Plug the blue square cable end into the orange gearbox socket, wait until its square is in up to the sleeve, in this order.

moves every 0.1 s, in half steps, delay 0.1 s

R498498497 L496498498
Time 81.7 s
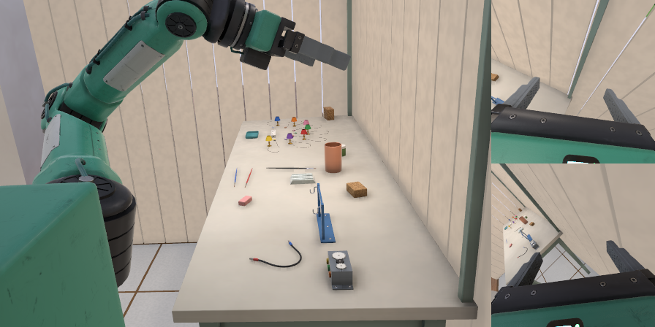C518 R559557280549536580574531441110e506615191 L530518412589543517521495402110e416539451

L494508512500494503500
L492524536498482511500
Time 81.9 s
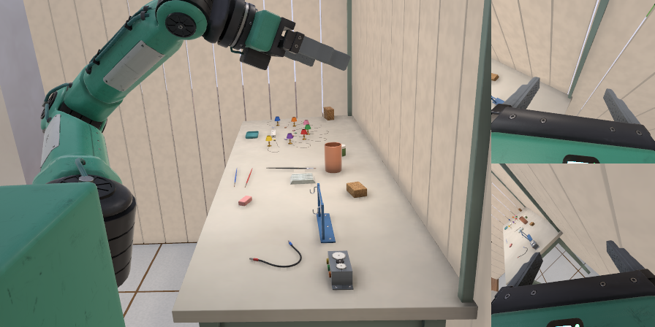C518 R559557280549536580574531441110e506615191 L530518412588543517522495402110e416539451

R497498500 L489544558496472518500
L485560571493466520500
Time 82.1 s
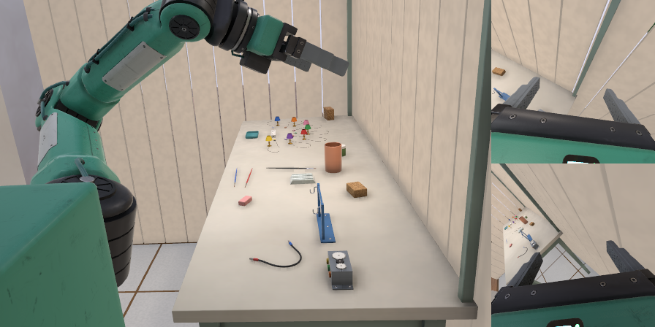C518 R559557280549536580574531441110e506614191 L529523419583550526532496405110e413536450

L482572576493462520500
L480578577491460522490
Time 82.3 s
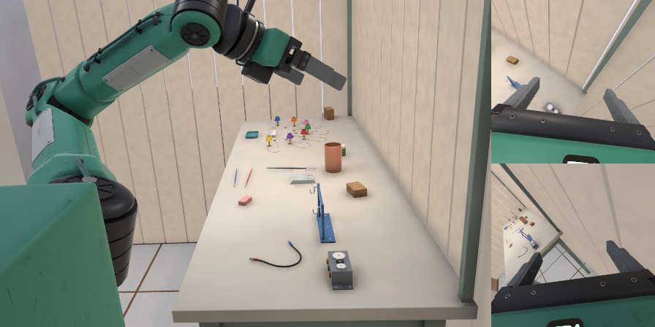C518 R559557280549536580574531441110e507614191 L528529425577555532542495409110e412535449

L481584574490460523500
L482588573488462521485e504480495
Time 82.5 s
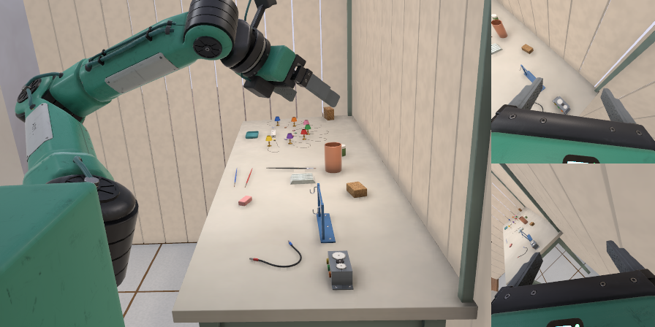C518 R559557280549536580574531441110e507614191 L527537433567562541554496416100e409532447

L483590568487462520500
L482590563486462518484
